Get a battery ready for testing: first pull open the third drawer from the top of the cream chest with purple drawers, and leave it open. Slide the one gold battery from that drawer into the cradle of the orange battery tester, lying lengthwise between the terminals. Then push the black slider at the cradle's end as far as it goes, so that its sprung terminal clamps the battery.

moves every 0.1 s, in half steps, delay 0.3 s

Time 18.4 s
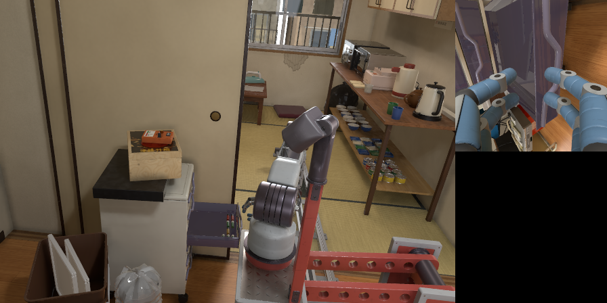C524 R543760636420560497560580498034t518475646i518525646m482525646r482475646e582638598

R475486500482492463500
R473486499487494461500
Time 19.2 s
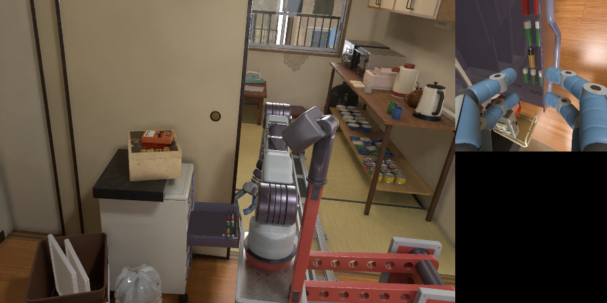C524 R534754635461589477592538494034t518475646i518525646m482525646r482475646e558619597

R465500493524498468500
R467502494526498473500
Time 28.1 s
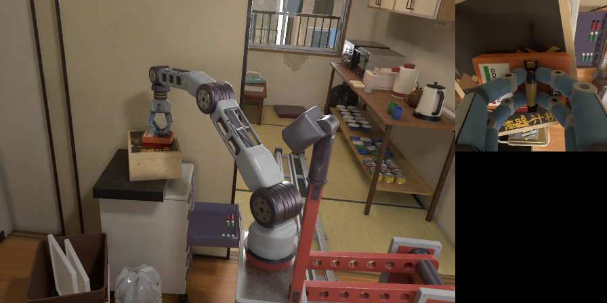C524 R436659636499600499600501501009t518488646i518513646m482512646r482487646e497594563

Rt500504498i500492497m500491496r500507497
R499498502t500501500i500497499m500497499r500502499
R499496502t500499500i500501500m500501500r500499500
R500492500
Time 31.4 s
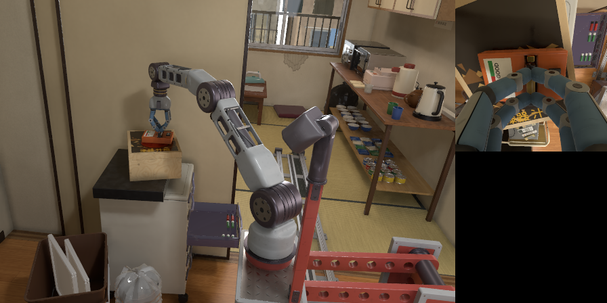C524 R435654635499600502600501501000t518495646i518506647m482505646r482493646e498591561

R503502447521498507500i500484492m500484492r500516492
R503508465515498506500t500504498i500493497m500493497r500507497
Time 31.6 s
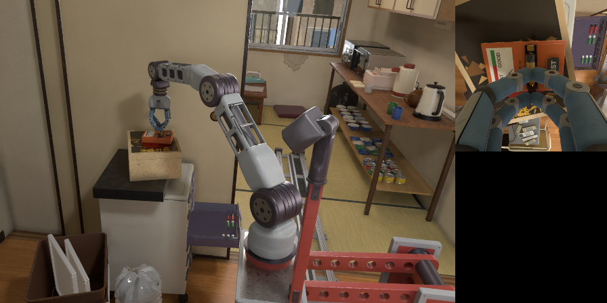C524 R436651630497600509600503501000t518495646i518506646m482505646r482493646e501583554

R501514482508500502500t500502499i500496498m500496498r500504498
R499512493
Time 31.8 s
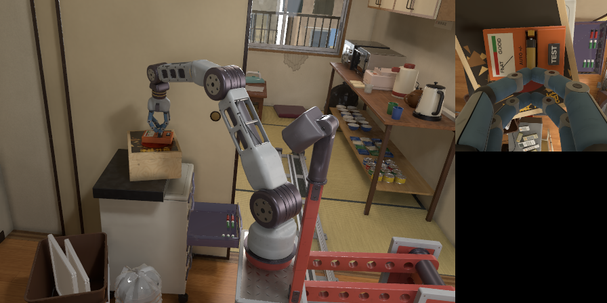C524 R436651624495598518600505502000t518495646i518506646m482505646r482494646e505575545

Ri500496498r500504498
Rt500502499
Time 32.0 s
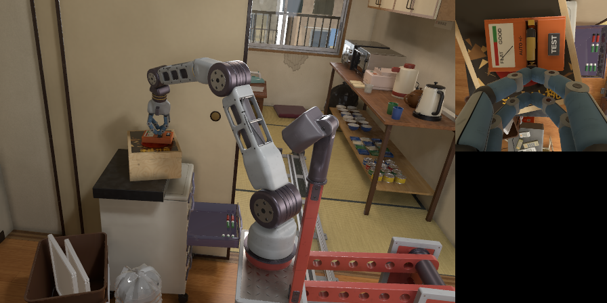C524 R436651620492597524600507503000t518495646i518506646m482505646r482494646e508571540

hold
Ri500496498m500496498
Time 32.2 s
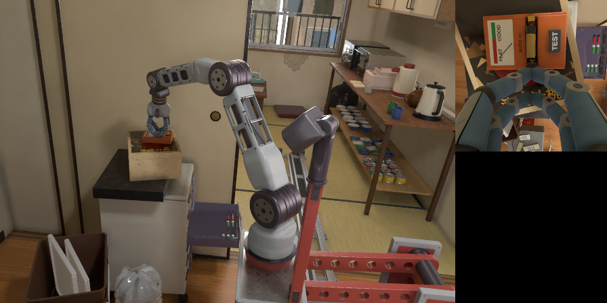C524 R436653619493597525600507503000t518494646i518507647m482505647r482493646e508570539

R499500502502500501500
R498504504r500504498
R498512508
R498520508501498498500
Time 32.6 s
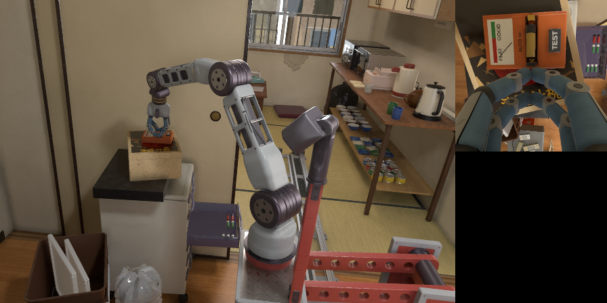C524 R436653619493597525600507503000t518494646i518507646m482505646r482493646e508570539

R500518509
R500512504
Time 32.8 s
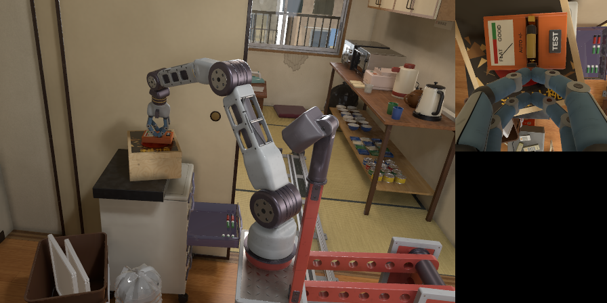C524 R436653620492596526600507503000t518494646i518507646m482505646r482493646e508570539

R500512504
R498514504t500502498i500497499
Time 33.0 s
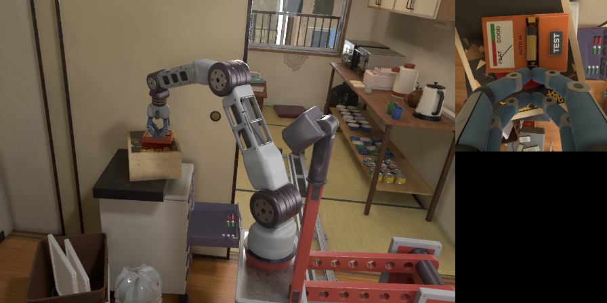C524 R436655621492596526600507503000t518494646i518507646m482505646r482493646e507571540

R499512506
R501510507
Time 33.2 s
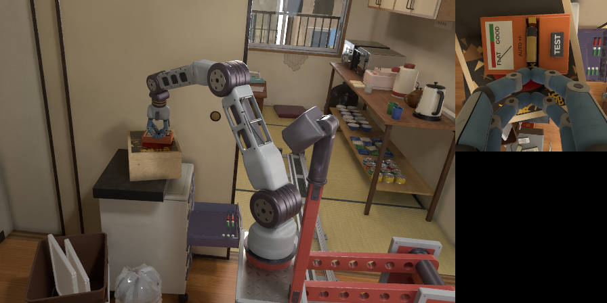C524 R436656621493596526600507504000t518494646i518506646m482505646r482493646e507571540

R500510509i500498500
R500510509m500497498
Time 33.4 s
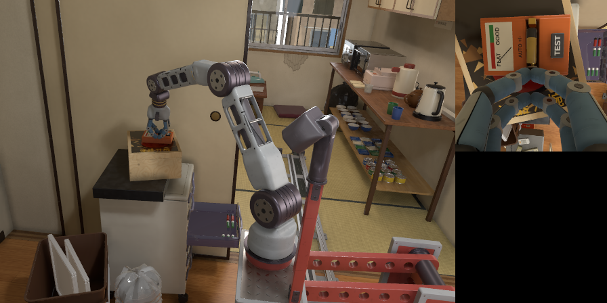C524 R435656621492596527600507504000t518493646i518506645m482505646r482493646e507571540

R500510509i500499500
R500510509r500503498
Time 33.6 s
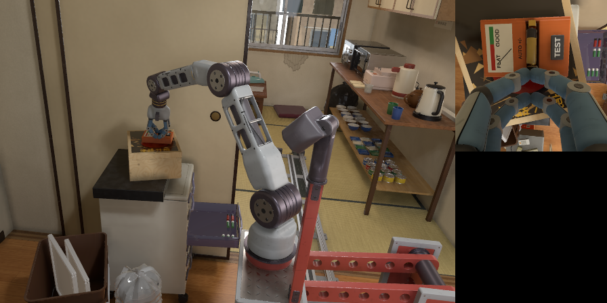C524 R436656622492596527600507504000t518493646i518505645m482505646r482493646e507571541

Rt500507497i500493498m500490495r500510495
Rt500517491i500480490m500476486r500523487
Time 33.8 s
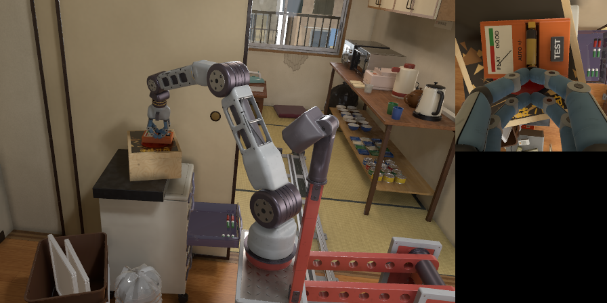C524 R436656623492596527600507504000t518493646i518505644m482505646r482493646e507572541

Rt500526485i500469480m500465476r500534477
R498510504t500526485i500469479m500465476r500534477
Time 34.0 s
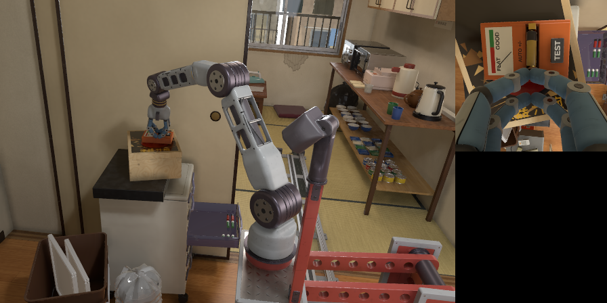C524 R435656623492596527600507504000t518493646i518505644m482506646r482493646e507572542

R499498502r500534477
R501480503
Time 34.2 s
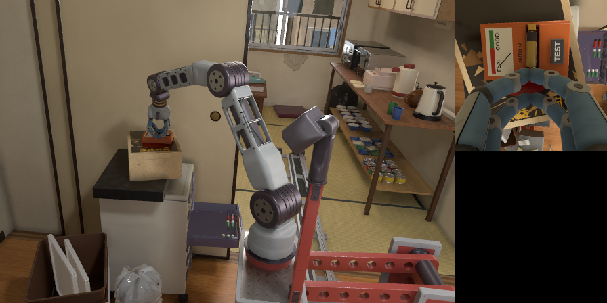C524 R436656623492596527600507504000t518493645i518504644m482505645r482494645e507572542

R512456499500500504500t500518490i500475486m500473483r500528484
R530438496502500513500t500487506i500508506m500507504r500494504
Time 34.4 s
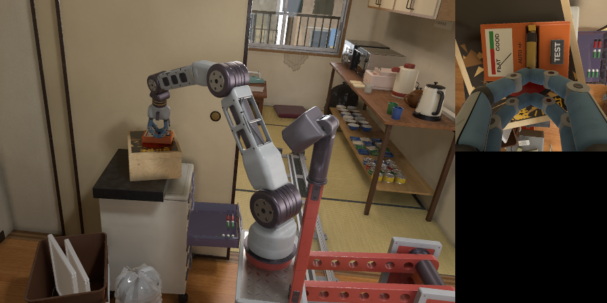C524 R435656624492596527600507504000t518495645i518504643m482504645r482494645e507572542

R542434493503498520500t500448507i500550508m500551507r500448507
R549440494503498520500t500440503i500562504m500562503r500434501
